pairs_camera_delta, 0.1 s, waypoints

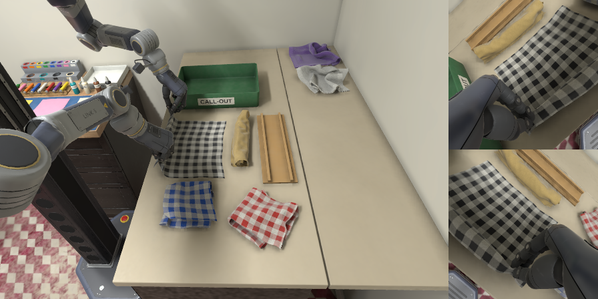R -192 17 825, -17 64 75, 98 0 22, 0, tips 15 40 125, 24 50 126, 8 50 126, -10 43 56, -22 42 51. L -182 -140 984, -19 75 64, -96 -29 6, 0, tips 14 -41 125, 23 -46 124, 6 -52 126, -10 -43 56, -22 -42 51. Base. Camera 641, -7 -72 -70

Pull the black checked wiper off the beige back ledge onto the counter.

R: position x=-12 y=+8 z=+8 thumb thumb_x=+2 thumb_y=+23 thumb_z=-9 index index_x=-3 index_y=-9 index_z=-4 middle middle_x=-2 middle_y=-9 middle_z=-5 ring ring_x=+0 ring_y=+0 ring_z=+0 little little_x=+0 little_y=+0 little_z=+0 | L: position x=-11 y=+8 z=+8 rotation rx=-0.1 ry=+0.0 rz=+0.0 thumb thumb_x=+3 thumb_y=-18 thumb_z=-7 index index_x=-2 index_y=+7 index_z=-3 middle middle_x=+0 middle_y=+9 middle_z=-5 ring ring_x=+0 ring_y=+0 ring_z=+0 little little_x=+0 little_y=+0 little_z=+0 | base forward=+0 left=+0 turn_left=+0.0
